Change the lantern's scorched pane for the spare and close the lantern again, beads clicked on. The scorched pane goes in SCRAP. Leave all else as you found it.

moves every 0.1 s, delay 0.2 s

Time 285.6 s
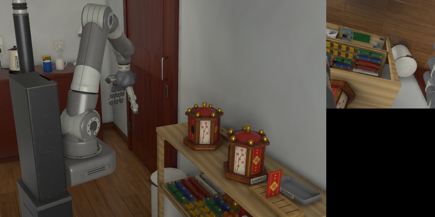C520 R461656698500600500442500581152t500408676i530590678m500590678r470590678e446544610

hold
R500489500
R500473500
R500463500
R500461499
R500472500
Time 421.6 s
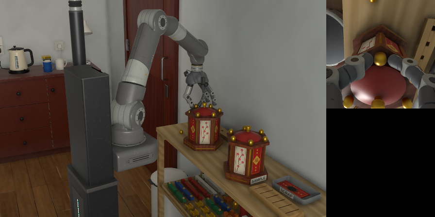C520 R549662719500600500587500548026t500474675i530598675m500524678r470597675e496551647

R499483501500499500500i500512491r500513490
R493488507500493500500i500509493r500507494
R486500513500486500500r500503497
R484516517500483500500i500503497r500505496
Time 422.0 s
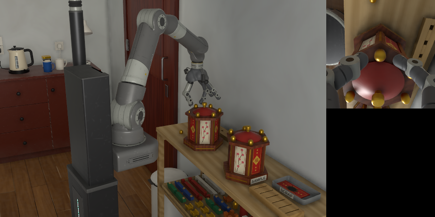C520 R549658719500600500587500549039t500468675i530621660m500531678r470621660e495550645

R484529517500483500500
R484536516500483500500e501512519
R485537515500483500500i500503497r500501499e502512519
R485537514500483500500i500504496
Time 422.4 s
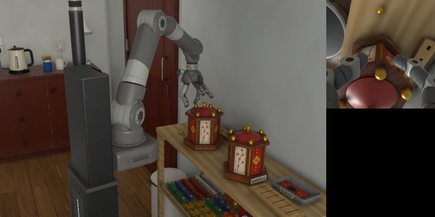C520 R543663726500600500573500568040t500468676i530622659m500531678r470624658e496553649

R487537513500483500500
R488537512501483500500
R488537512501483500500i500503497
R490537509501484500500
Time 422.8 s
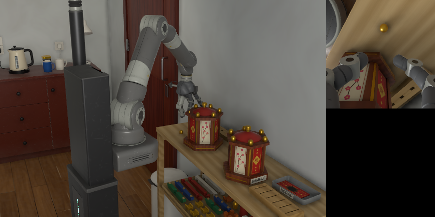C520 R537678731500600499555501583040t500468676i530622660m500531678r470625657e498559658

R494533506501486500500
R497519502501492500500
R500505500i500503497
R500499500500500500500
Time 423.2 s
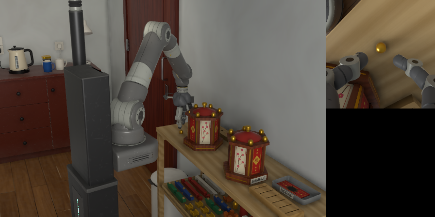C520 R532696736500600500530500595040t500468676i530621660m500531678r470625657e501566665

hold
R500500500i500503497
R500501499t500503500i500505495m500496500
R500509499t500504500m500495500
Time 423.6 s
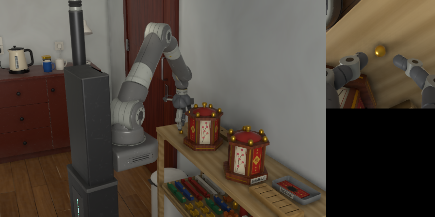C520 R532698737500600500528500596040t500468676i530620661m500531678r470625657e501567666

R500518499t500504500m500495500
R500517500t500504500m500495500
R500511500t500504500m500495500
R500505500t500504500m500495500
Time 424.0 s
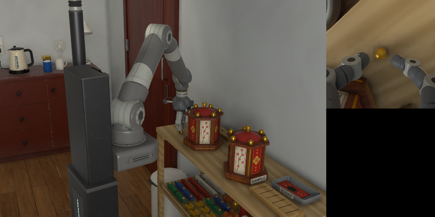C520 R532702736500600500528500596032t500471675i530619662m500526678r470625657e502569667

Rt500504501m500495500
Rt500504501m500495500
Rt500504500m500495500
Rt500506500m500495500
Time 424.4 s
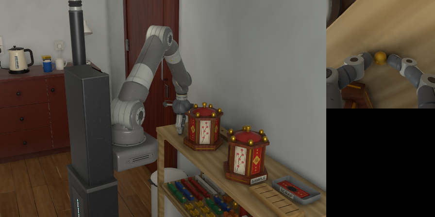C520 R532705737500600500528500596022t500475676i530619662m500521678r470625657e503570668

R500499500t500503499i500505495m500497499
R500494500t500505498i500503497m500492497r500497503
R500487500t500507497i500498501m500487495r500493506
R500473500500498500500i500495504r500493506
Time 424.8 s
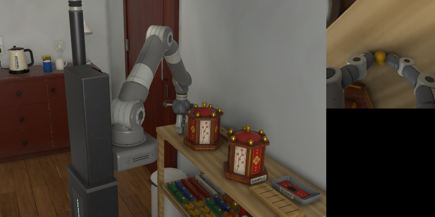C520 R532705736500600500528500596017t500478676i530619662m500519679r470625657e503570668

R500460500500496500500t500508497i500495504m500487495r500492506
R500453499500495500500i500496503r500492506
R501450498500495500500r500492506
R501450496500495500500i500497502r500492505
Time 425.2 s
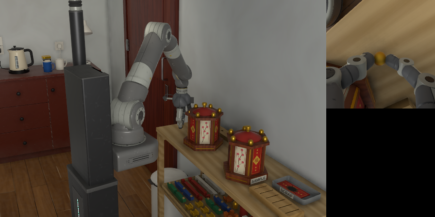C520 R532694737500600500525500597016t500478676i530612668m500517678r470617663e501565664

R502450493500494500500r500492505
R503451488499494500500
R504454482499495500500r500493504
R507463473499495500500
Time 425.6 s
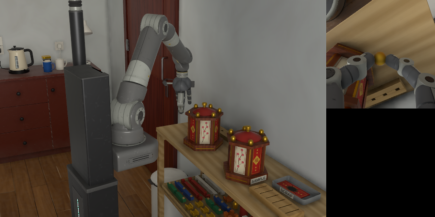C520 R532671735500600501517499599016t500478676i530608670m500517678r470607670e497556654

R509473463499495501500
R511487456499495501500i500499500r500497502
R511498453499495500500
R510503457499495500500i500498501
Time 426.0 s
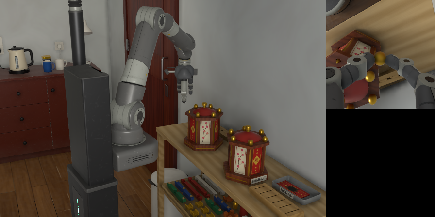C520 R535656725501600501510499600016t500478676i530608670m500517678r470601674e494548641

R508503464500496500500i500495503r500500499
R505502479
hold
Ri500497501m500487495r500496501
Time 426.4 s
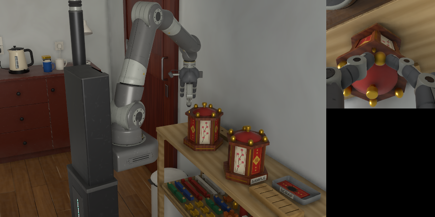C520 R539654704500600501501499600016t500478676i530605672m500517678r470599675e491542629

R500501501499500500500
R500501500t500510496m500483493r500499501
R500508501t500518493i500499500m500472487r500503499
R499515502t500524489i500498501m500464480
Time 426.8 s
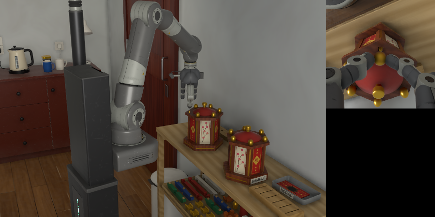C520 R540655703500600500501500600016t500478676i530600674m500517678r470596675e491542628

R500516501i500497501m500463480r500499500
R500513500i500497501r500498501
R500513499i500497501
R500513500r500498501
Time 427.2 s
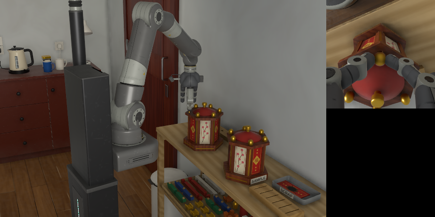C520 R540659703500600500501500600014t500479675i530599675m500517678r470598675e492543631

R500511500
R500509499
R500503499
R500497499
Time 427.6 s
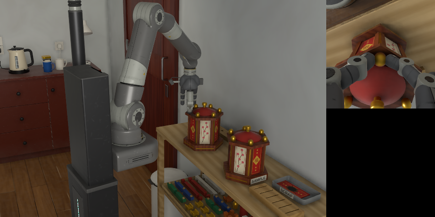C520 R540663703501600501501499600014t500480675i530596676m500517677r470596676e493544632

R500496500
R500497500
hold
hold
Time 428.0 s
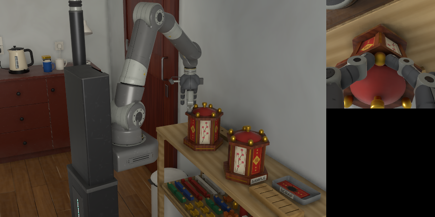C520 R540662703500600500501500600014t500479675i530596676m500516678r470595676e493544631

R500497500
hold
R500497500
hold
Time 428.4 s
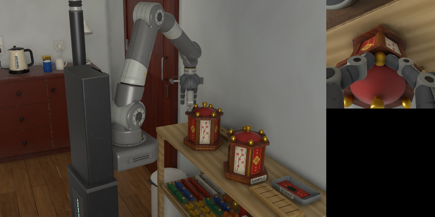C520 R540661703500600500501500600014t500479675i530596676m500516678r470595676e493543631

hold
hold
R500501500t500513495m500481492
R500503499t500501500m500499500
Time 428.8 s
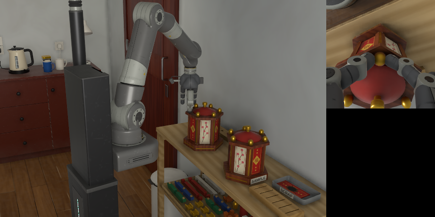C520 R540661703500600500501500600014t500479675i530596676m500516678r470595676e492543631

Rt500498500m500501500
Rt500497500m500502500
Rt500497499m500503499
R500500500t500492500i500508496m500509500r500508496
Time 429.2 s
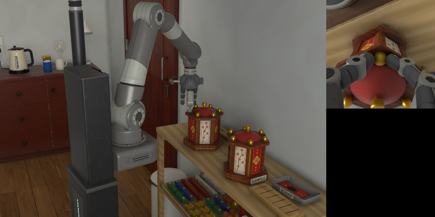C520 R540662703500600500501500600018t500477676i530596676m500519678r470595676e493543631

R500499500t500484500i500518490m500518500r500519490
R500497500t500477500i500520488m500523500r500520488
R500489500t500483500i500518488m500518500r500516489
R500480499i500512491r500510492
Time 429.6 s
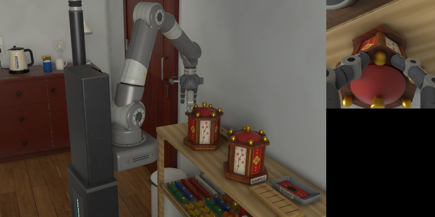C520 R540662703500600500501500600041t500467676i530607670m500531678r470608670e493543631

R501472491i500508494r500509493
R502467482t500498500i500505496r500506495
R503465473
R504466467
